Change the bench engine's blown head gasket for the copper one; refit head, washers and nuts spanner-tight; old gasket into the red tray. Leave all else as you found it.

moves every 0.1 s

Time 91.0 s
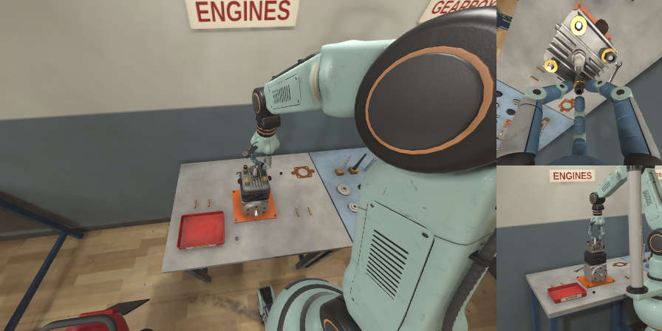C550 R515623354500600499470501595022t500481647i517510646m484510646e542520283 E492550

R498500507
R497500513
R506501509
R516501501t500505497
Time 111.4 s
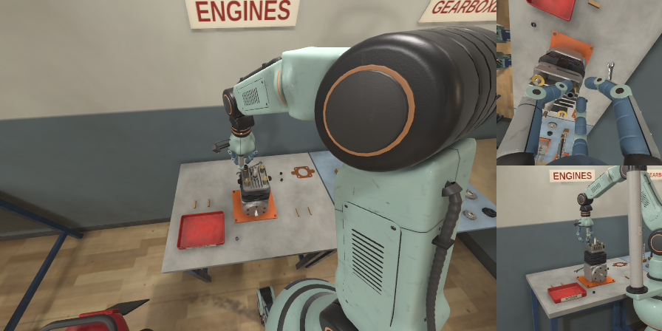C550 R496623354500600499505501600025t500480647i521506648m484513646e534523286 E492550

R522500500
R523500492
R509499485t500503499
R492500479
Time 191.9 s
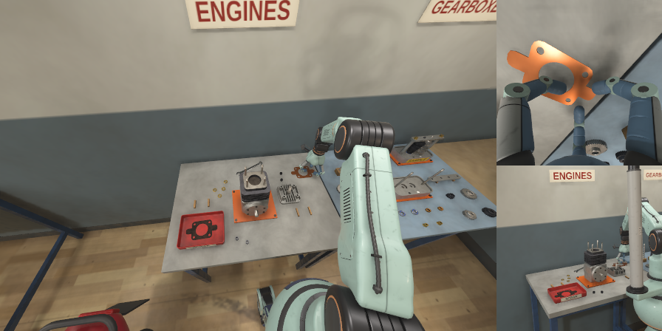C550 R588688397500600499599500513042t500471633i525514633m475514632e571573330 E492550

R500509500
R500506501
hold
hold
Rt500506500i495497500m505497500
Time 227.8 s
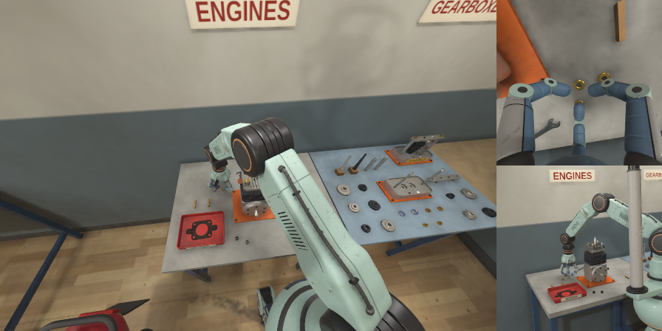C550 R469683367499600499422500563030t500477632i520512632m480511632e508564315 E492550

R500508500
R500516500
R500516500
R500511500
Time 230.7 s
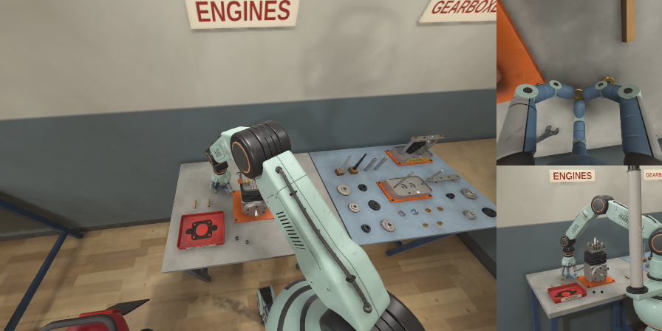C550 R469687367499600499422500563015t500484632i512507632m487508632e508567316 E492550

R500471500
R500461500
R502454499500501499500
R505450497
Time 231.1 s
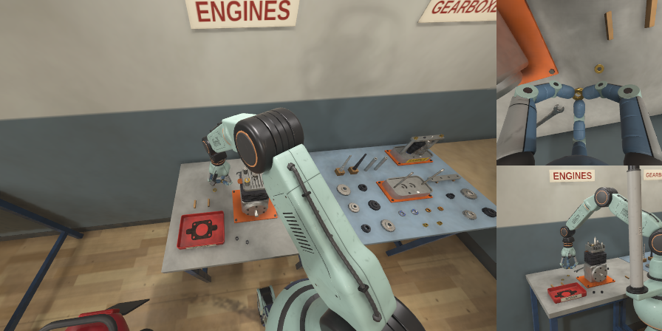C550 R470669367499600500423500564015t500483632i512507632m487508632e511556311 E492550

R509448495
R513449493
R516450491
R518451490
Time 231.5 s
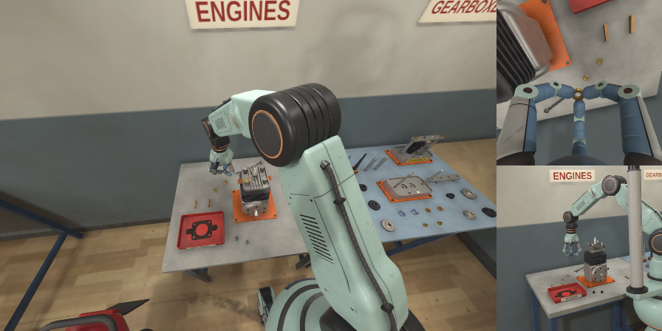C550 R476647363499600500423500564015t500483632i512507632m487508632e518542303 E492550

R520451489
R520451489
R520452489
R523454487
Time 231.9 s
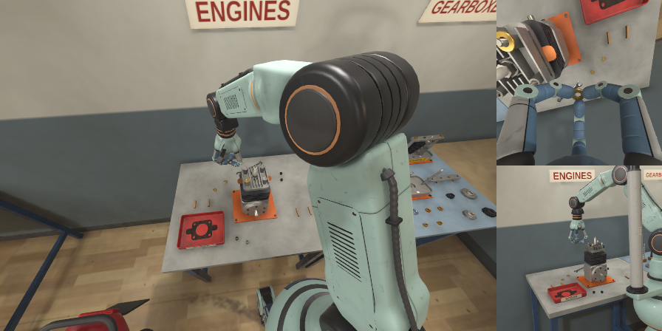C550 R485625358499600500423500564015t500483632i512507632m487508632e527529293 E492550

R526457485
R533464481
R538473479499501499500
R540484477
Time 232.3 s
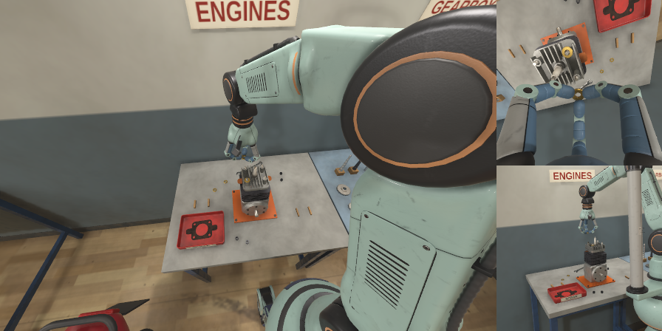C550 R499611350499600499423500564015t500483632i512507632m487508632e537520280 E492550

R540493477
R537500479500500499500
R532504482
R522511487
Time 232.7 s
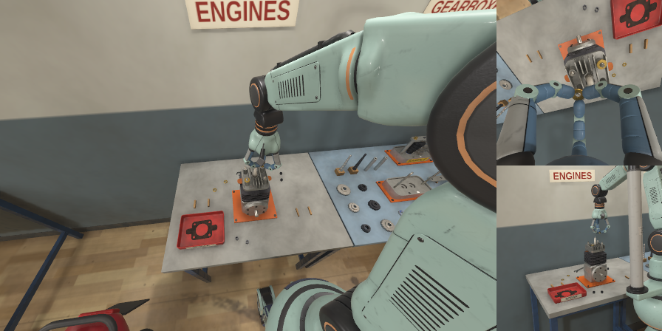C550 R514612341500600500423500564015t500483632i512507632m487508632e545514269 E492550

R513518493
R506520497
R502517499
R500510500
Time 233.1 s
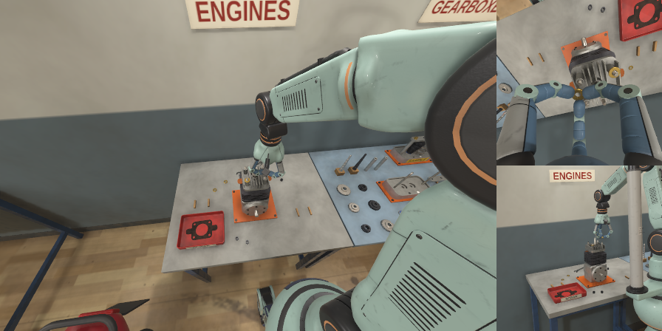C550 R517619340500600499423501564015t500483632i512507632m487508632e546515270 E492550

hold
hold
hold
R499503500
R499507500t500508495i491493493
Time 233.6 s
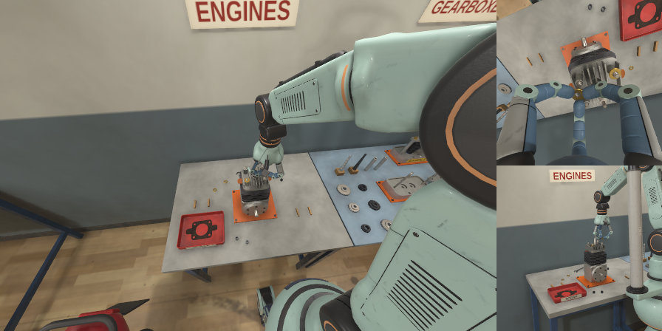C550 R517620340500600499423501564015t500483632i512507632m487508632e545515271 E492550

R499510501499499500500
R499509501
R499508500
R500507500
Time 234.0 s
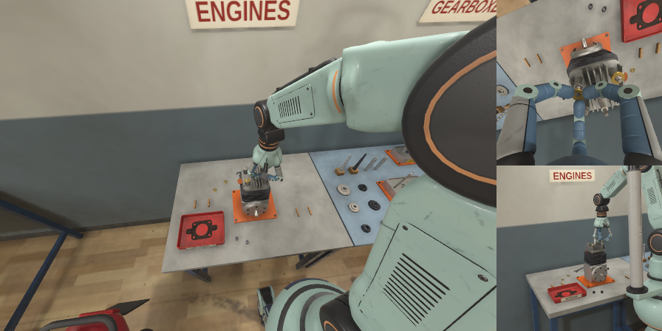C550 R516624340500600498423501564015t500483632i512507632m487508632e544516273 E492550

R500506500
R500504500
R500504500
R500504500
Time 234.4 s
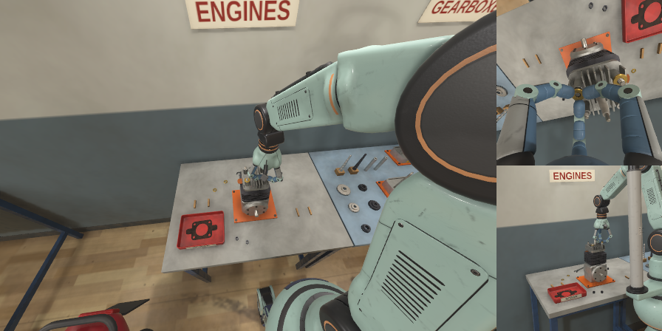C550 R516626340500600498423501564015t500483632i512507632m487508632e544516274 E492550

R500505500
R500506500
R500505500
hold
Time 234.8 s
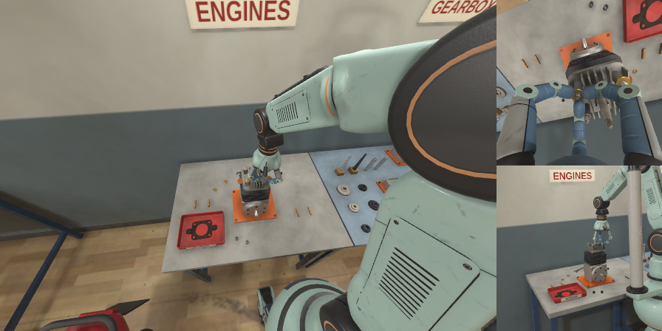C550 R516628340500600498423501564015t500483632i512507632m487508632e543517275 E492550

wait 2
Rt500504498i496496497m505496497
Rt500501500i499500500m501500500
Rt500498500i502501500m498501500
Rt500495500i504503500m496502500
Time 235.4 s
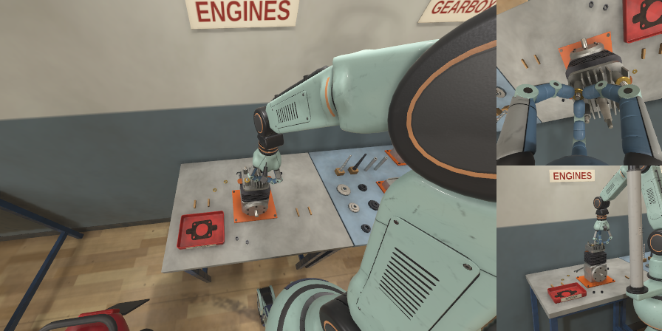C550 R516628340500600498423501564015t500483632i513507632m487508632e543517275 E492550

Rt500493500i507504500m494503500
Rt500496500
Rt500498500
hold
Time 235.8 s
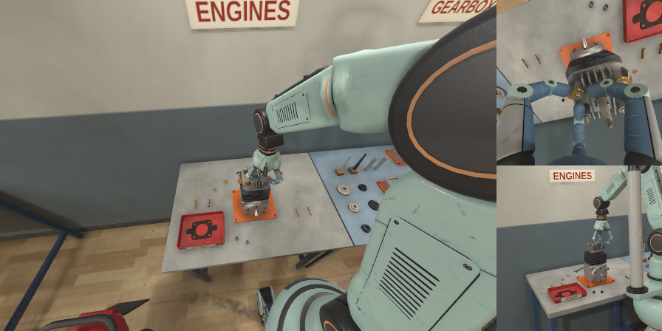C550 R516628340500600498423501564029t500477632i519511632m481511632e543517275 E492550

Rm499501500
hold
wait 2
R500492500
R500483500
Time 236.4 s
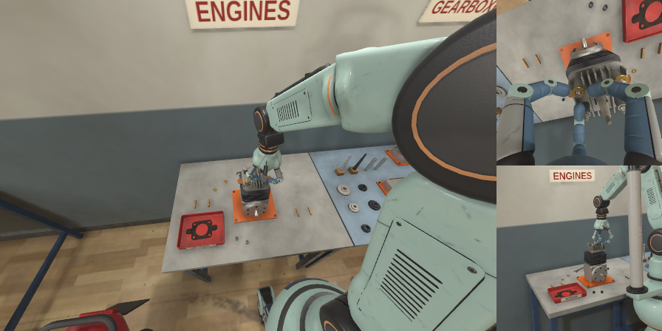C550 R516626340500600499423501564030t500477632i519511632m480511632e544516274 E492550

R500474500
R497469502500501500500
R486471511500503500500
R474479522500505500500
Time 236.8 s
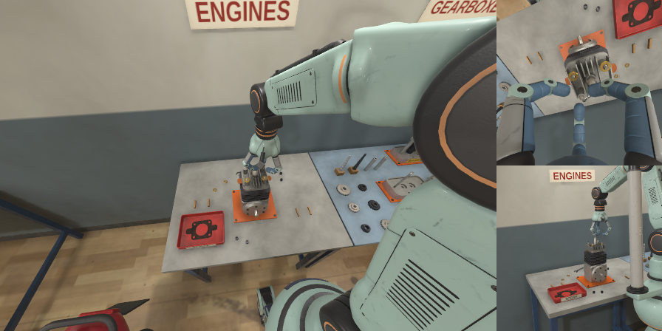C550 R512614344500600499425501566030t500477632i519511632m480512632e544515271 E492550

R465490531500506500500
R460498535500507500500
R459504535500507501500
R460509534500507501500
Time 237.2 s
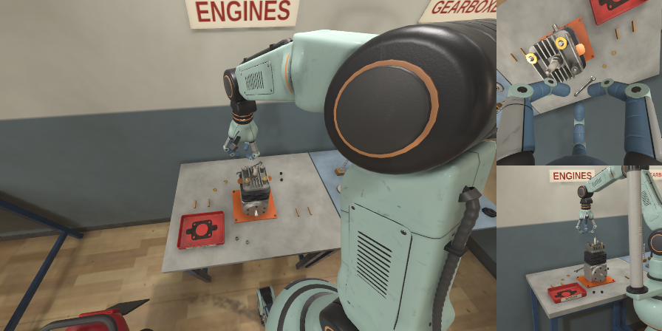C550 R497613356500600498431501572030t500477632i519511632m480512632e536522285 E492550

R463518531501507501500
R465528529501507501500
R469536526501507501500
R475542522501507500500
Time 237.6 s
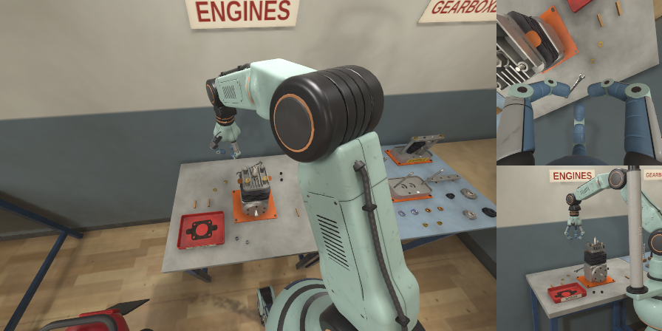C550 R481626370500600498440501580030t500477632i519511632m480512632e525534299 E492550

R480547518501507500500
R483549514501506501500
R485552512500507501500
R487552511500507501500
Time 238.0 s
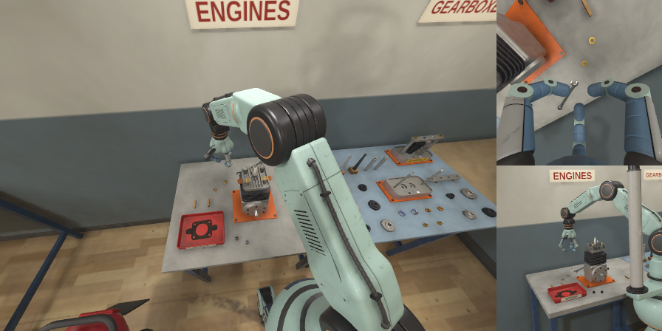C550 R473647376500600498449502586030t500477632i519511632m480512632e517548309 E492550

R490551509501507501500
R493550506501507500500
R496546504501506500500
R498542502501505501500
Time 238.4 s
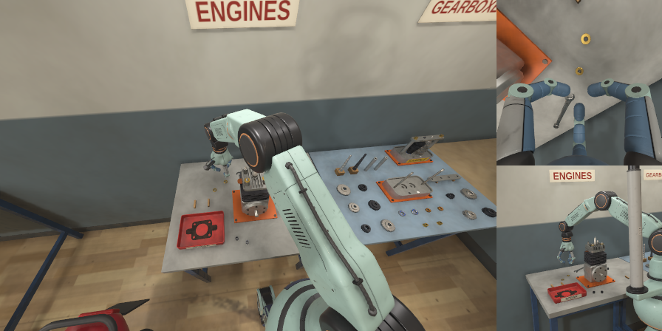C550 R471668378500600499457501590030t500477632i519511632m480512632e512561315 E492550

R500536500
R501532500500501500500
R500526500
R500521500
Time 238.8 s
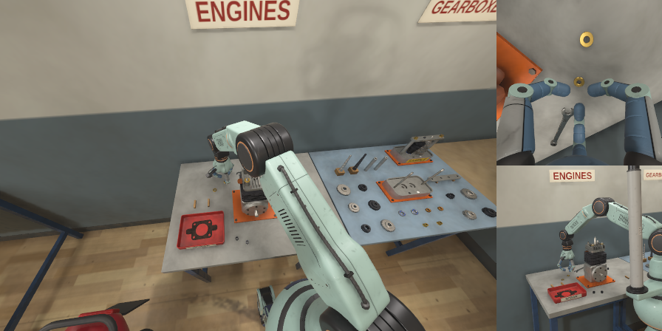C550 R471681378500600498459501591030t500477632i519511632m480512632e510570318 E492550

R500511500
hold
R500500500
hold
R500501500
